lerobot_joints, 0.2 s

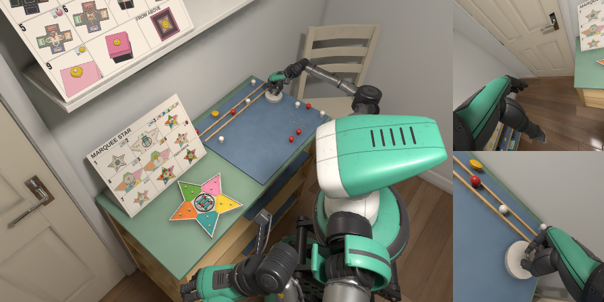R joints 120 116 -108 83 91 -51 -14, 343 -716 41, 0 0 -100, 94 -35 0, 3, tips 15 34 124, 16 61 125, 6 43 72, -10 40 64, -21 39 57. L joints 138 78 -67 107 92 -115 37, 382 371 427, 0 0 -100, -99 -16 0, 96, tips 15 12 123, 21 -106 124, 4 -106 125, -13 -107 122, -28 -104 102. Torso joints 182. Base. Camera 317 569 1158, 13 -61 -78, -98 -20 0
{"right_j1.pos": 120.0, "right_j2.pos": 115.6, "right_j3.pos": -108.0, "right_j4.pos": 82.7, "right_j5.pos": 90.8, "right_j6.pos": -51.4, "right_j7.pos": -13.8, "right_grip.pos": 4, "right_thumb_x.pos": 15.2, "right_thumb_y.pos": 33.7, "right_thumb_z.pos": 124.5, "right_index_x.pos": 15.6, "right_index_y.pos": 60.9, "right_index_z.pos": 125.5, "right_middle_x.pos": 6.3, "right_middle_y.pos": 43.5, "right_middle_z.pos": 71.9, "right_ring_x.pos": -9.8, "right_ring_y.pos": 40.2, "right_ring_z.pos": 63.6, "right_little_x.pos": -21.0, "right_little_y.pos": 39.3, "right_little_z.pos": 57.3, "left_j1.pos": 138.4, "left_j2.pos": 77.6, "left_j3.pos": -66.7, "left_j4.pos": 107.3, "left_j5.pos": 92.2, "left_j6.pos": -115.1, "left_j7.pos": 36.8, "left_grip.pos": 100, "left_thumb_x.pos": 15.0, "left_thumb_y.pos": 12.0, "left_thumb_z.pos": 123.1, "left_index_x.pos": 21.1, "left_index_y.pos": -105.7, "left_index_z.pos": 124.2, "left_middle_x.pos": 4.0, "left_middle_y.pos": -106.2, "left_middle_z.pos": 125.3, "left_ring_x.pos": -12.5, "left_ring_y.pos": -106.9, "left_ring_z.pos": 121.5, "left_little_x.pos": -28.1, "left_little_y.pos": -104.4, "left_little_z.pos": 102.2, "t1.pos": 181.7, "forward.pos": 0.0, "left.pos": 0.0, "turn_left.pos": 0.0}

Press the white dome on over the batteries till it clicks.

{"right_j1.pos": 120.0, "right_j2.pos": 115.6, "right_j3.pos": -108.0, "right_j4.pos": 82.7, "right_j5.pos": 90.8, "right_j6.pos": -51.4, "right_j7.pos": -13.8, "right_grip.pos": 0, "right_thumb_x.pos": 16.2, "right_thumb_y.pos": 48.7, "right_thumb_z.pos": 119.5, "right_index_x.pos": 17.4, "right_index_y.pos": 47.3, "right_index_z.pos": 120.9, "right_middle_x.pos": 6.3, "right_middle_y.pos": 43.5, "right_middle_z.pos": 68.9, "right_ring_x.pos": -9.8, "right_ring_y.pos": 40.2, "right_ring_z.pos": 60.6, "right_little_x.pos": -20.1, "right_little_y.pos": 39.3, "right_little_z.pos": 55.5, "left_j1.pos": 138.4, "left_j2.pos": 77.6, "left_j3.pos": -66.6, "left_j4.pos": 107.3, "left_j5.pos": 92.2, "left_j6.pos": -115.1, "left_j7.pos": 36.8, "left_grip.pos": 100, "left_thumb_x.pos": 15.0, "left_thumb_y.pos": 12.0, "left_thumb_z.pos": 123.1, "left_index_x.pos": 21.1, "left_index_y.pos": -105.7, "left_index_z.pos": 124.2, "left_middle_x.pos": 4.0, "left_middle_y.pos": -106.2, "left_middle_z.pos": 125.3, "left_ring_x.pos": -12.5, "left_ring_y.pos": -106.9, "left_ring_z.pos": 121.5, "left_little_x.pos": -28.1, "left_little_y.pos": -104.4, "left_little_z.pos": 102.2, "t1.pos": 181.7, "forward.pos": 0.2, "left.pos": 0.0, "turn_left.pos": 0.0}
